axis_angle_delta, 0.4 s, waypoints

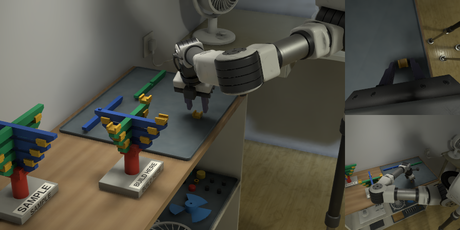R 579 -177 41, -14 -35 -93, -92 39 -1, 40. Base. Camera 647 1374 814, 0 -89 -46, -100 -1 1

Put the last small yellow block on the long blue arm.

position: 0.1 0.0 -1.9
base: 0.0 0.0 0.0
